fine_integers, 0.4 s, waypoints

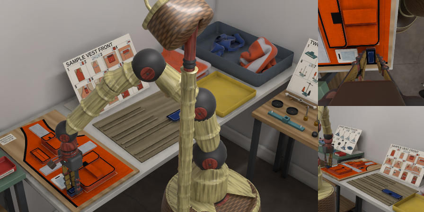R 403 367 50, 0 -1 -100, -100 -3 0, 31. Base. Camera -856 1086 1450, 60 -55 -58, -68 -74 1
40332,36681,5003,22512,-21831,42,3097,0,0,0

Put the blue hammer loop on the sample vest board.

40322,36598,4251,22532,-21848,33,4114,14,5,1
